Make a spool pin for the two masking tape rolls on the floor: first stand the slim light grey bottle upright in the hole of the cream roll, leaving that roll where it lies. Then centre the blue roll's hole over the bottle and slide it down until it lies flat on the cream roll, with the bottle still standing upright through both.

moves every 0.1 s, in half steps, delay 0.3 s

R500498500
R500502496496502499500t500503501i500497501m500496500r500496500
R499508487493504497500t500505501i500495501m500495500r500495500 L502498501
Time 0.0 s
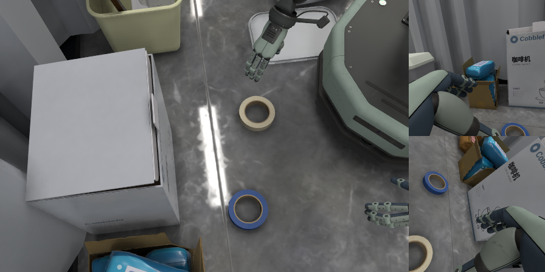C568 R539704380500600499438500421081t513490603i518589604m503590605r489590602e528597422 L589687291438566542571527565081t513510603i518411604m503411605r489410602e671609272

R496518473485510494500m500495500r500495500 L502498501
R495526457478516489500t500506502i500496501m500498500r500498500
R495530453474522485500t500513502i500492501m500495500
R496526455472524484500t500499500i500500499m500499500
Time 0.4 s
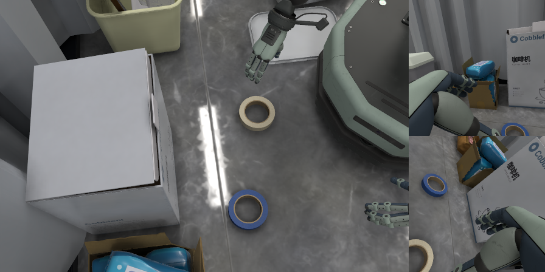C568 R539705378502600496437498423079t513493604i518585605m503586605r490585602e528598423 L589686291438566542572527565081t513510603i518411604m503411605r489410602e671609272

R494522461473526487500t500496499i500503499
R490518466475528488500
R488516471475530486500m500501500
R488514476475530486500
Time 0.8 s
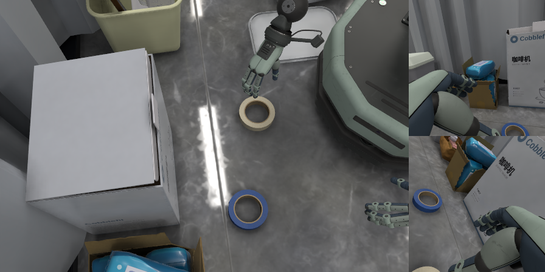C568 R538711368510597476425492435070t513499606i518581606m503582605r490584602e526612429 L589687291438566542572527565081t513510603i518411604m503411605r489410602e671609272

R484514481477532489500
R478514485478532489500
R474514490480532490500
R469514496480532490500
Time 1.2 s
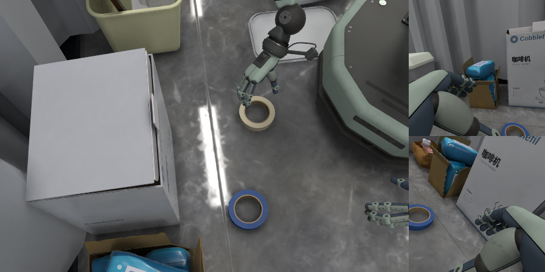C568 R535715361512590458412490454076t512495605i518584605m503583605r490584602e525624431 L589687291438566542572527565081t513510603i518411604m503411605r489410602e671609272

R464514503480534492500
R458514507481536493500
R454514512481536493500
R450514517483536495500
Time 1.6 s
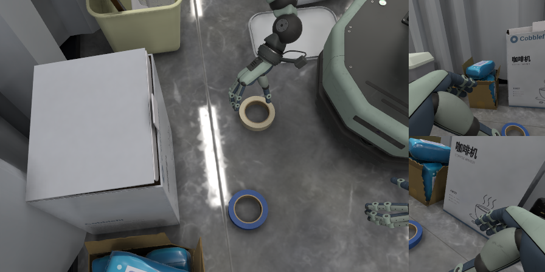C568 R529718359507582443403492477076t512495605i518584605m503583605r490584602e525631426 L589687291438566542572527565081t513510603i518411604m503411605r489410602e671609272

R449514525484536496500
R449514531484536496500
R447514537484538498500
R444514542485538500500
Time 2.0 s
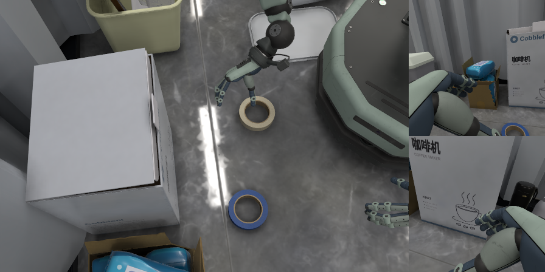C568 R519721362495574433400496503076t512495605i518584605m503583605r490584602e525636424 L589687291438566542572527565081t513510603i518411604m503411605r489410602e671609272

R444512549487536501500
R442512554487538501500
R440510560488538504500
R441508563489538506500
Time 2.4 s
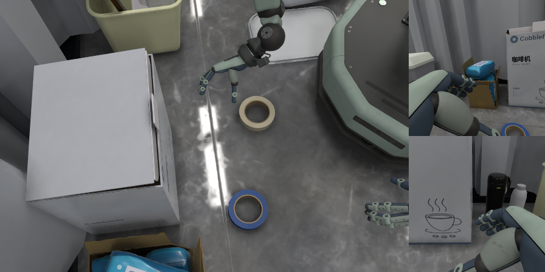C568 R507724370477566428405499530076t512495605i518584605m503583605r490584602e526639425 L589687291438566542572527565081t513510603i518411604m503411605r489410602e671609272

R439508566489538506500
R436506569488538508500
R436502574489538511500
R439498573491536512500
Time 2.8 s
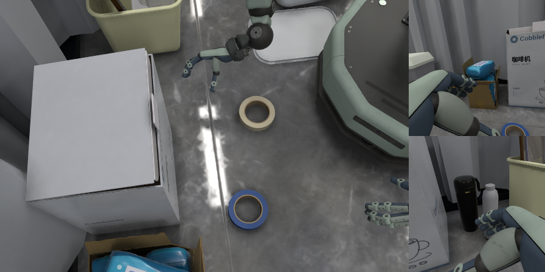C568 R494726382457559432416501554076t512495605i518584605m503583605r490584602e527641428 L589687291438566542572527565081t513510603i518411604m503411605r489410602e671609272

R440496571491534512500
R437494566491532512500
R444494553493526512500
R459492538496518509500
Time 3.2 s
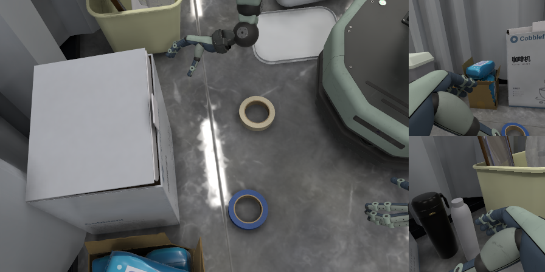C568 R480727397436550442433501574076t512495605i518584605m503583605r490584602e529642432 L589687291438566542572527565081t513510603i518411604m503411605r489410602e671609272

R477494519498510506500
R491496507499506502500
R500498500
hold
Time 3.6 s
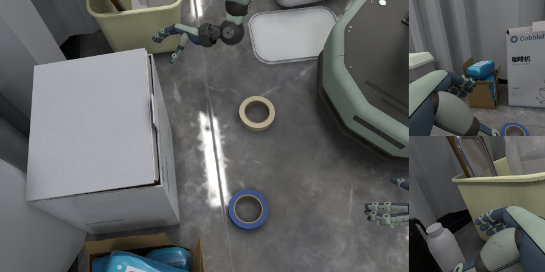C568 R469726408424542451446500584076t512495605i518584605m503583605r490584602e530643435 L589687291438566542572527565081t513510603i518411604m503411605r489410602e671609272

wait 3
R503496499
hold
hold
R496500499i500499500
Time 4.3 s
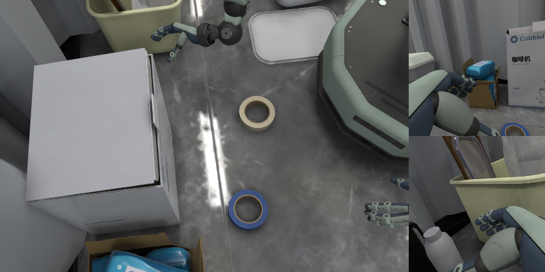C568 R469726408423542452447500585076t512495605i518584605m503583605r490584602e530643435 L589687291438566542572527565081t513510603i518411604m503411605r489410602e671609272

R483508489t500504500i500496500m500496500r500496500
R468518479t500505501i500497501m500499500
R451528467t500515501i500492501m500495500
R438534460t500501500i500497500m500498500
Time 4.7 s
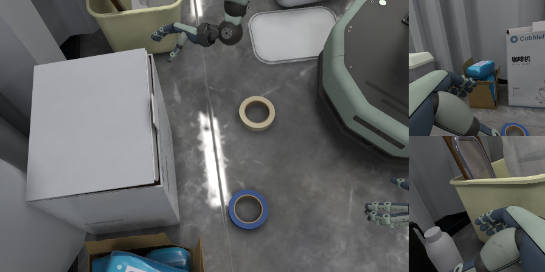C568 R469725408423542452447500585076t512495605i518584605m503583605r490584602e530643435 L589687291438566542572527565081t513510603i518411604m503411605r489410602e671609272

R437536458t500500499i500498499m500495500r500496500
R444532463t500498499i500499499m500495500r500495500
R457524472t500501499i500498500m500496500
R473516481t500504500i500497500r500498500
